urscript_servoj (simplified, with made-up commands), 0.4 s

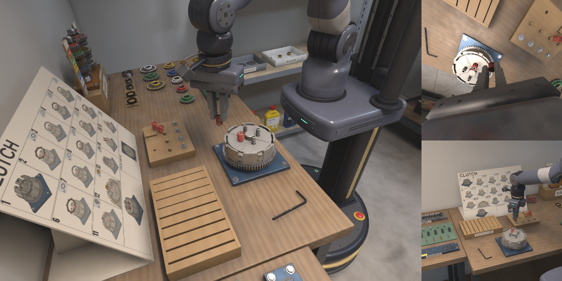R joints -20 30 85 0 65 -25, 484 152 1019, 1 0 -100, 71 -70 1, 15. Torso joints 525. Base. Camera 635 631 1344, -20 -75 -63, -95 31 -8
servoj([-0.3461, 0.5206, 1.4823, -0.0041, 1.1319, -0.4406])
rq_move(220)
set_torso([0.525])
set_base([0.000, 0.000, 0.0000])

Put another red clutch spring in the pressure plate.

servoj([-0.5160, 0.4522, 1.6003, 0.0003, 1.0845, -0.2727])
rq_move(255)
